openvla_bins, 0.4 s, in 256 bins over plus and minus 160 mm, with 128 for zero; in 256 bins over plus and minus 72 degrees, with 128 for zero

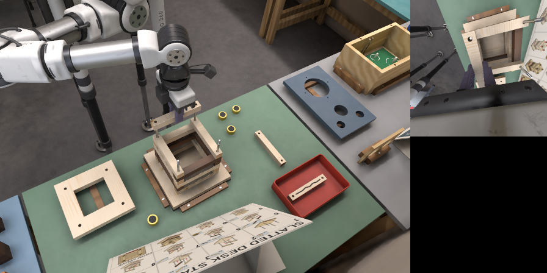R -76 -59 792, -6 56 83, 52 72 -45, 19. Base. Camera 841, 6 -56 -83

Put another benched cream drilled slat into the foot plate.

126 144 152 128 128 128 1 128 128 128
